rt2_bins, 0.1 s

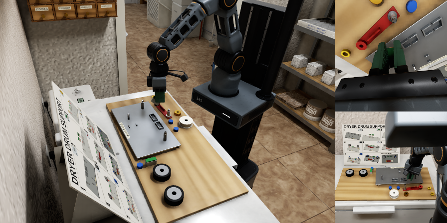R 466 -29 93, 2 15 -99, 65 75 13, 13. Camera 1056 629 657, -57 -58 -58, -74 67 6

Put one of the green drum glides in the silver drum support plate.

0 133 131 128 144 135 97 236
